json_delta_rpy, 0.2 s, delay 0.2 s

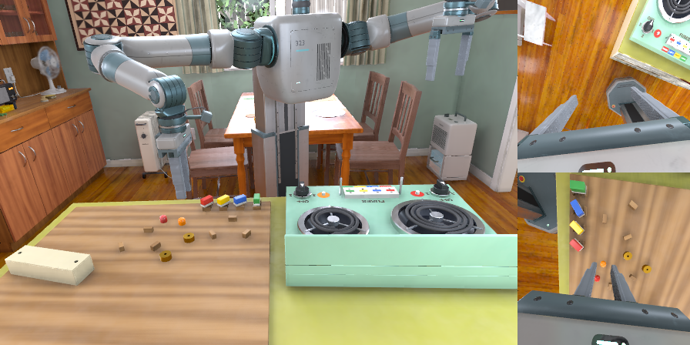R 345 -574 112, 0 0 -100, 85 -53 0, 34. L 459 261 330, 0 0 -100, 0 -100 0, 128. Base. Camera 1165 -752 507, -82 40 -40, 46 89 -5

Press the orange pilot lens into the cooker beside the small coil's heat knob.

{"right": {"position": {"x": -0.4, "y": -1.0, "z": -9.2}, "rotation": {"roll": -0.4, "pitch": -0.1, "yaw": -0.5}}, "left": {"position": {"x": 0.3, "y": -0.2, "z": -0.1}}}
